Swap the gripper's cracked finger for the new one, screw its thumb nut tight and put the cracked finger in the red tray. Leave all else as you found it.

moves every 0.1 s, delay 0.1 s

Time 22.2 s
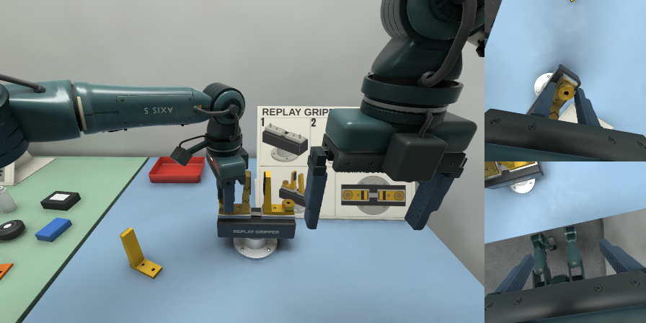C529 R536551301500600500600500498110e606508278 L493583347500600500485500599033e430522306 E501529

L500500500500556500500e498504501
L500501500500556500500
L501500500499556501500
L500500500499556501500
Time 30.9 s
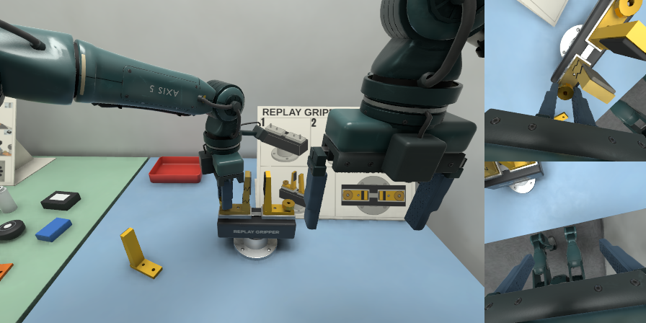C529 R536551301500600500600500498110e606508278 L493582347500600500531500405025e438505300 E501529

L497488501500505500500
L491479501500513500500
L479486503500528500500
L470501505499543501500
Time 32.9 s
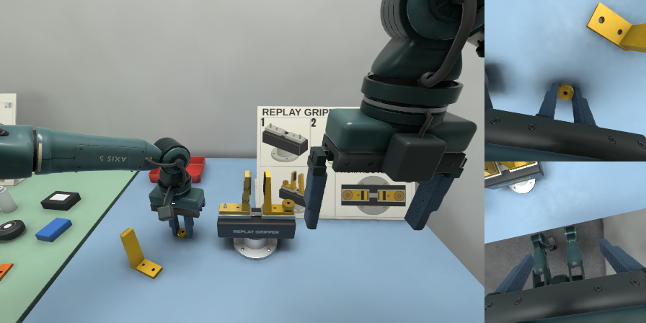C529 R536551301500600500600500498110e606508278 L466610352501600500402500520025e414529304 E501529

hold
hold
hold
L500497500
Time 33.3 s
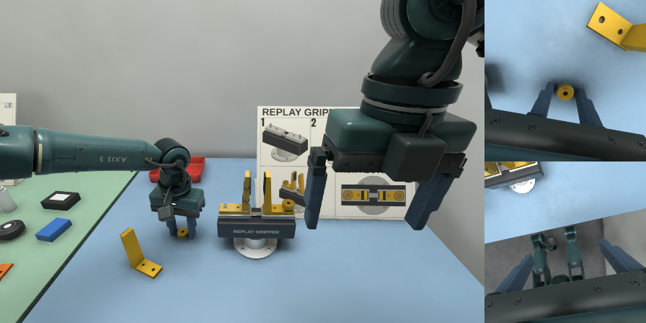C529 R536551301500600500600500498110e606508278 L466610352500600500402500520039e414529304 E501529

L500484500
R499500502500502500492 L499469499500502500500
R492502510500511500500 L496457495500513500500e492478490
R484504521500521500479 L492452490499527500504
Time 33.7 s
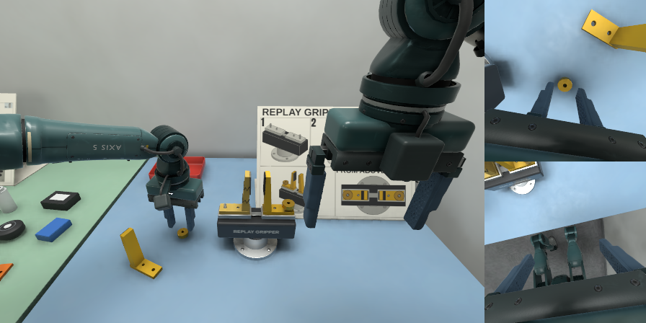C529 R535551302500600500600500495106e606508278 L465601352500600501403500524039e413526303 E501529

R476505533500532500500 L487457487499539500500
R470506541500541500482 L484466485499546500503
R468507544500544500500e460490519 L483473484499548501500
R468508545500544500481e458491517 L483477482499549501500
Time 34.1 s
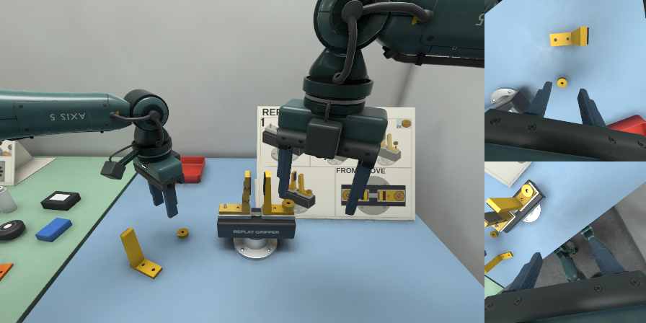C529 R525554317501600499584499446076e595504285 L459584346501600501433500575045e405519296 E501529

R468507545500545501500e456495517 L482485481499550500500
R468508544500544501484 L480495480499549500504
R471507541501541500500 L479504480499546500500e477507483
R475506536501536500494 L480510480499542500500
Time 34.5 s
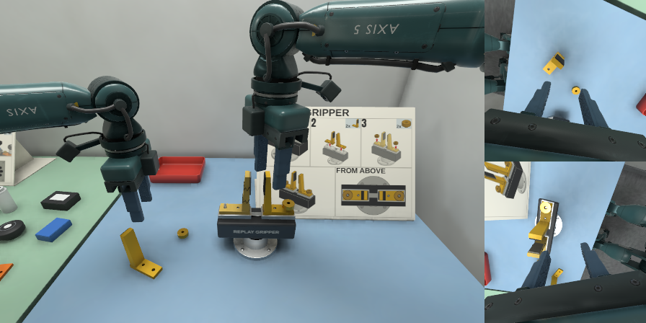C529 R511557336500600499533499406050e576503293 L451579338500600501501499600049e395520289 E501529

R480504527501527500500 L485509484499532500500
R487504518500518500500 L490506490499521500500
R494502509500509500500 L495503495499510500500
hold
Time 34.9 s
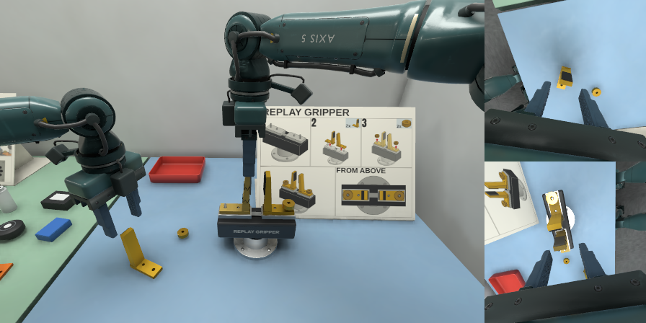C529 R504559347500600499498499400046e561505297 L445582332501600500542499591049e388523284 E501529

hold
hold
R501511505501500501497 L500513501
R501523508501500501496 L500526502500500501495
R501534507 L500535502
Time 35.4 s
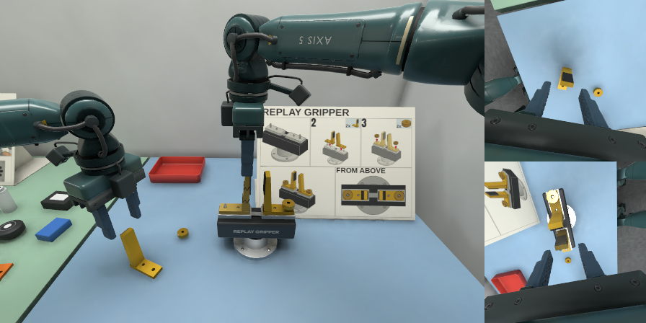C529 R504560348500600500497500400043e561506298 L445584332501600500542500591049e388525284 E501529

R500537502 L501537502e502510506
R500530500 L501530501
R500520500 L500520501501501500500
R500510500 L500510500
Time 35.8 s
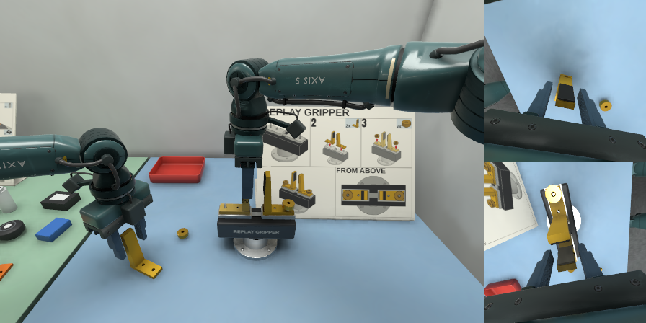C529 R504575349499600500497500400042e562512301 L445598333500600500542500591044e388529286 E501529

L500503500500500500500
hold
R500499500500500500468 L500499500500500500466
hold
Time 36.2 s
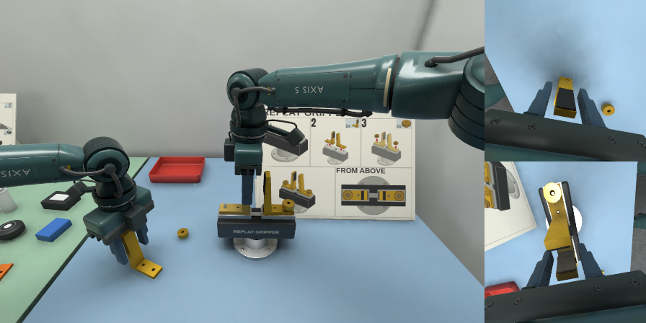C529 R504577349499600500497500400042e562513302 L445601333500600500543500590044e388530287 E501529

hold
R500500500
hold
hold
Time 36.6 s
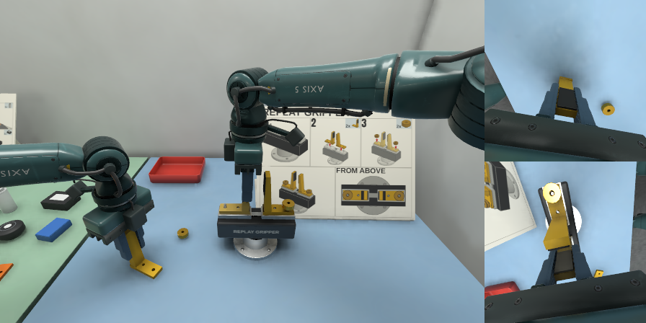C529 R504577349499600500497500400024e562513302 L445601333500600500543500590024e388530287 E501529

hold
hold
R500483501e497490495 L503486501500494500500
R501464501 L507472502500486500500
R503447499 L515469504501471500500
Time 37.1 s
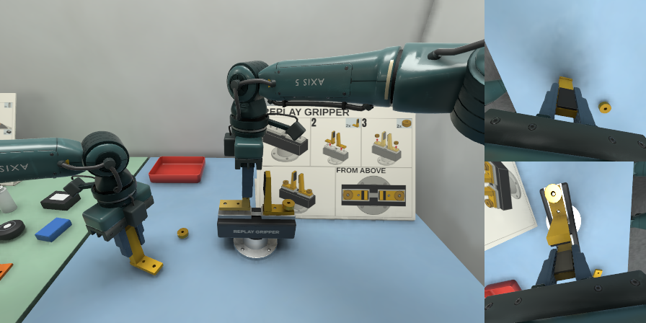C529 R504572349499600500497500400023e562512301 L446597333500600500537500593023e389529286 E501529

R507441499 L523475506501457500500
R522444499500499500500 L526477506500451500500e521481512
R538454499 L526477506501449500500e522479510
R553469500500499500500 L526477506501449500500e522481509
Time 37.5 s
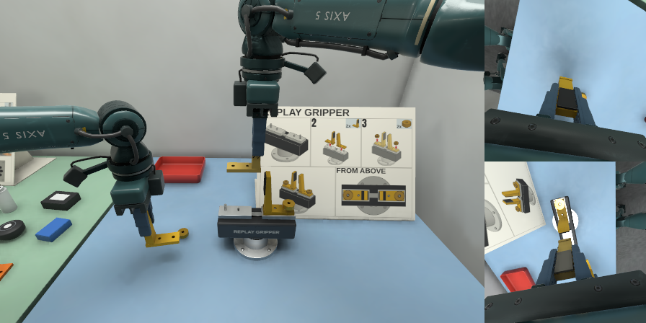C529 R511549349499600501498501400023e563503296 L456586335500600500475500597023e395522290 E501529

R561484501500498500500 L526478507501450500500e524482509
R564497501 L526479507501450500500e525482508
R564506501500498499500 L527480507501449500500e526483507
R562516501 L528482507501449499500e527483506
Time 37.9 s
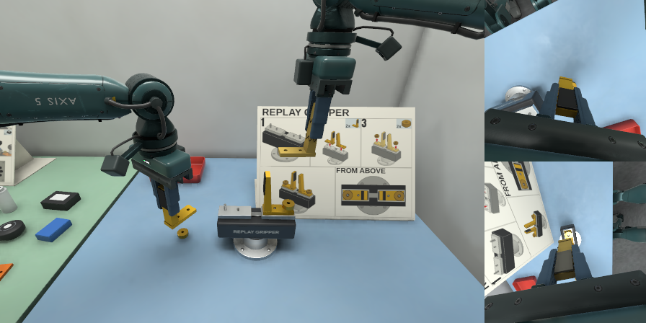C529 R541544349499600501500501400023e585501289 L468575338499600500410500544023e408512295 E501529

R560523501500499500500 L529485507501449499500
R556527501500499500500 L530488508501449500500
R551527501e530514487 L530490508501449500500
R538521501500499500500 L531493508502449500500
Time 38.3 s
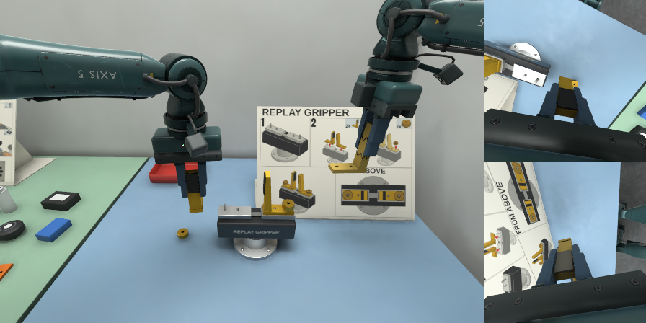C529 R563553349499600501502501400023e599507284 L480570341500600500402500479023e418507297 E501529

R525513500 L532495508502449500500
R512506500 L533497508501449499500
R504502500500500499500 L533499509501450499500
L531499508501453499500e538496500
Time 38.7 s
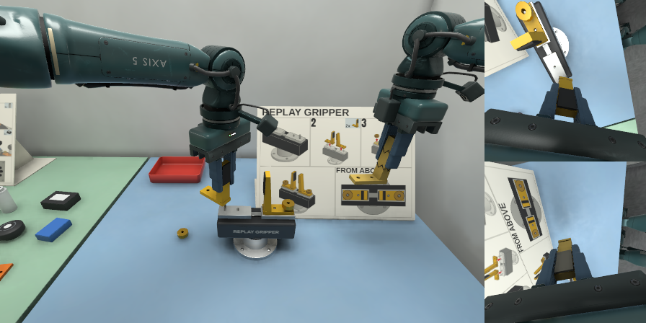C529 R572558349499600501503501400023e605510281 L494568344500600500445500417023e434504298 E501529

L528500507501458499500
L519505505501472499500
L509511503501485500500
L503509501
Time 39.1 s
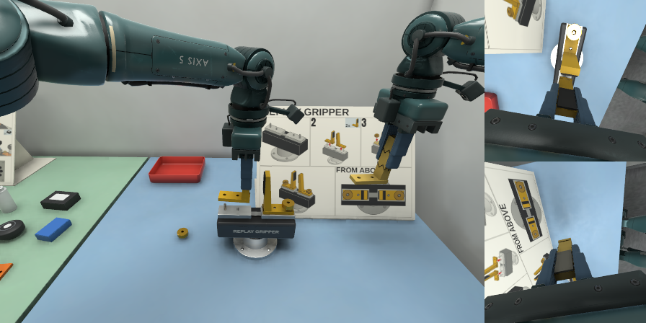C529 R572558349500600501503501400023e605510281 L504571347500600500496500400023e448504299 E501529

L501503500500499500500
hold
hold
L499500500
L498501499500499500500
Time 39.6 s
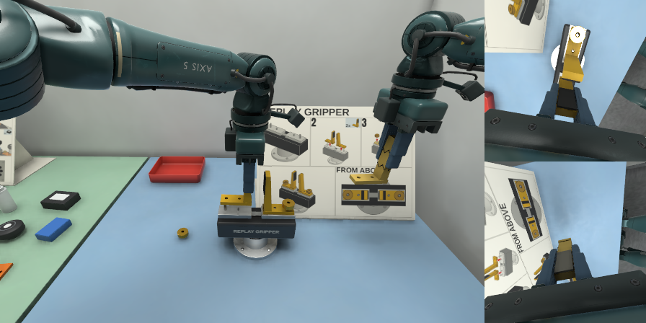C529 R572558349500600501503501400023e605510281 L505571347500600500497500400023e449504299 E501529

L497503498
L498504499
L500505500
L500506500
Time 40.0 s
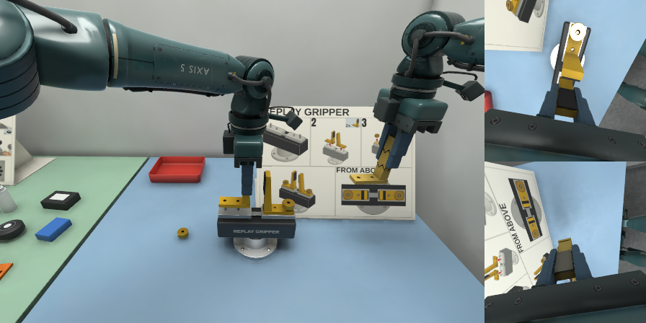C529 R572558349500600501503501400023e605510281 L504573347500600500498500400023e448504299 E501529

L500506500
L500505500
L500505500
L500505500
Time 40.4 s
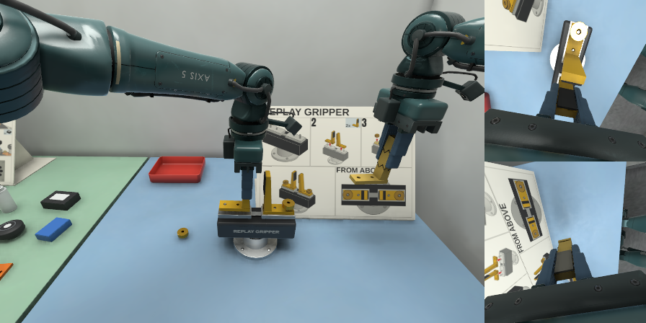C529 R572558349500600501503501400023e605510281 L504575347500600500498500400023e448505299 E501529

L500506500
L500506500
L500500500
hold
hold
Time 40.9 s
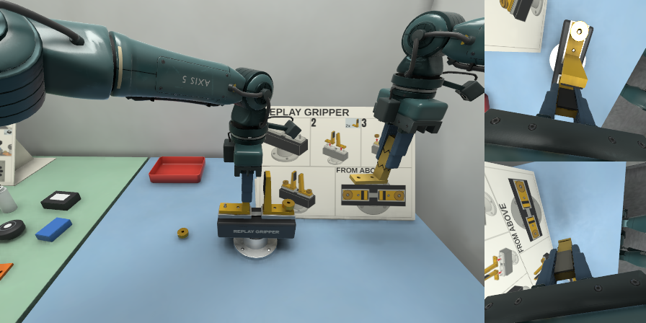C529 R572558349500600501503501400023e605510281 L504577347500600500498500400023e448505300 E501529

hold
hold
hold
L500500500500500500521
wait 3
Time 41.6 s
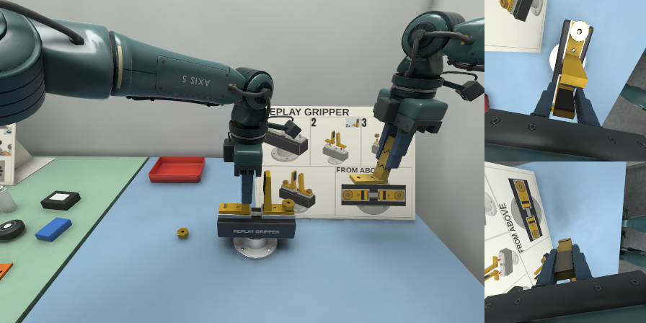C529 R572558349500600501503501400023e605510281 L504577347500600500497500400038e448505300 E501529

hold
L500490500
L500475499
L491473500499501499500
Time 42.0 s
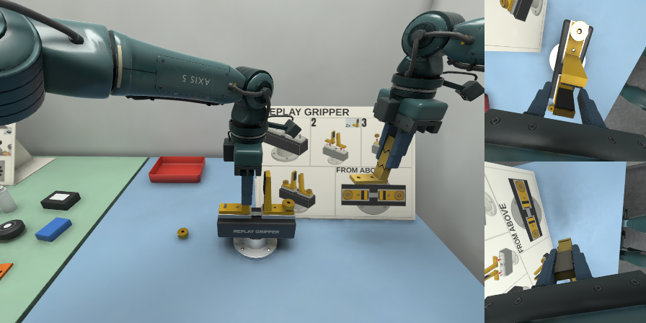C529 R572558349500600501503501400023e605510281 L504575347500600500497500400044e448505299 E501529

L477484503499503500497
L464506505499505500500
L458528506500506500500
L456541506500505500500
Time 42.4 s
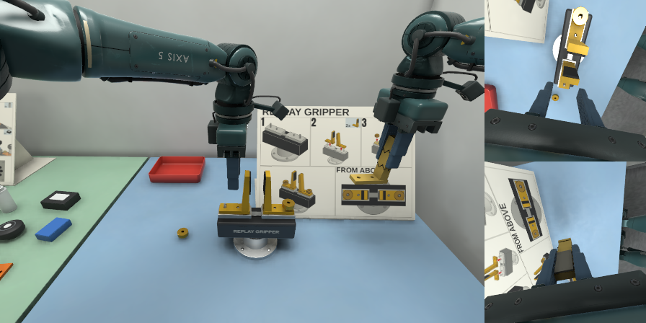C529 R572558349500600501503501400023e605510281 L495569348500600500493500400041e440502298 E501529

L456543505500505500500e463521506
L457541505500506501500e465524506
L460539505499506501500e467527504
L468531504499504500500e474524503
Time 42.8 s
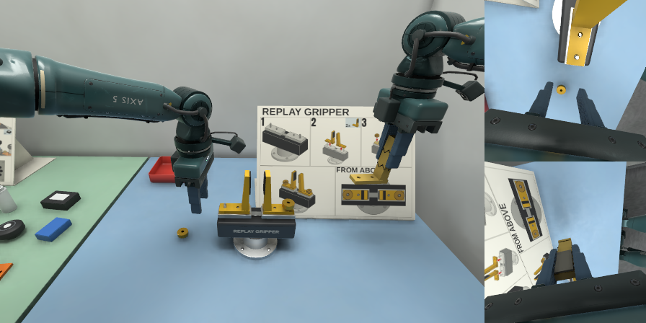C529 R572558349500600501503501400023e605510281 L474589351500600500484500401041e421514301 E501529

L477522502500503500500e482515500
L488512501e491507499
hold
L499500501
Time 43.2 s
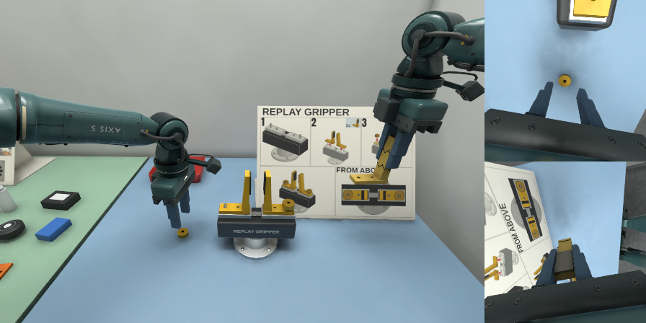C529 R572558349500600501503501400023e605510281 L466598352500600500480500402041e416518301 E501529

hold
L500500500500500500497
L500509500
L500523500
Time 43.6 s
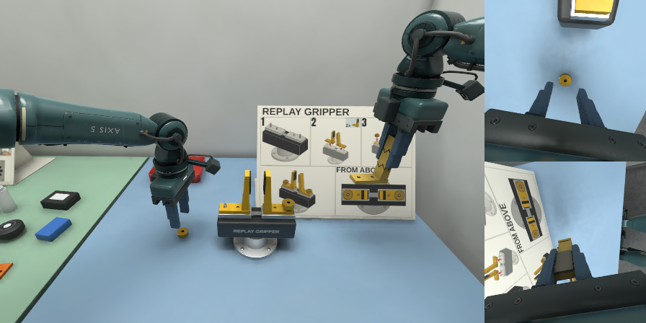C529 R572558349500600501503501400023e605510281 L466598352500600500480500402038e416519301 E501529

L499530500
L500526500e498519506
L500516500e496516504
L500507500e498507501
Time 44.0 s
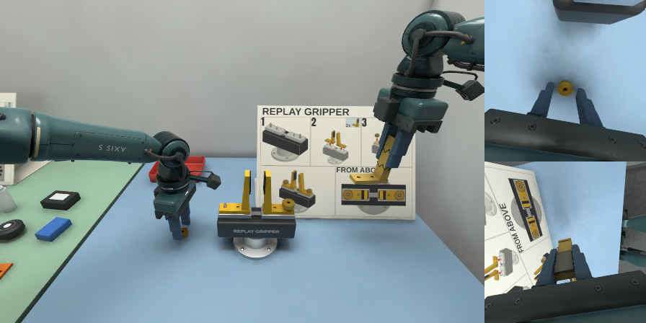C529 R572558349500600501503501400023e605510281 L466608352500600499480500402038e416524303 E501529

Le500501500
L500500500500500501481
hold
hold
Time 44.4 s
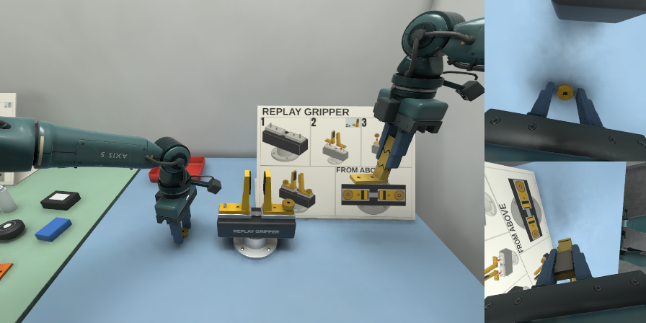C529 R572558349500600501503501400023e605510281 L466610352500600500480500402035e416526304 E501529

hold
hold
hold
L503484499500498499493
L508466498501494499504
